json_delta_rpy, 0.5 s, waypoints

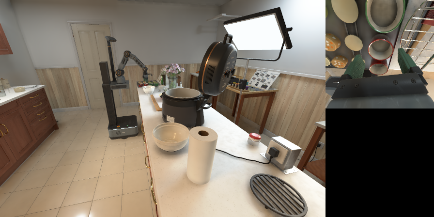R 451 -129 85, 0 1 -100, 23 -97 -1, 84. Base. Camera 204 -2320 545, 21 89 -40, 97 -24 -1

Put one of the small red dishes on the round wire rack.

{"arm": {"position": {"x": 3.3, "y": -1.7, "z": -37.8}, "rotation": {"roll": -0.5, "pitch": 0.2, "yaw": 0.0}}, "base": {"forward": 0.1, "left": 0.0, "turn_left": 0.0}}
